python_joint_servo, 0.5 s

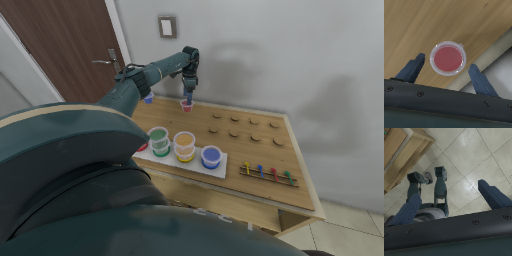R joints 155 64 -113 121 -47 107 -122, 281 -266 337, 0 0 -100, 0 -100 0, 110. L joints 78 54 -69 50 -106 99 -38, 522 530 86, -8 5 -100, 53 85 0, 85. Torso joints 353. Base. Head 45 43. Camera 88 58 466, 52 52 -68, 71 -71 0
right.servo_j([2.712, 1.113, -1.970, 2.119, -0.823, 1.868, -2.121])
right.gripper.move(0.110)
left.servo_j([1.365, 0.948, -1.205, 0.875, -1.846, 1.722, -0.669])
left.gripper.move(0.085)
torso.move(0.353)
base.move(0.000, 0.000, 0.000)
head.move(0.786, 0.752)

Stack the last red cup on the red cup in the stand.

left.servo_j([1.323, 0.938, -1.209, 0.859, -1.842, 1.674, -0.672])
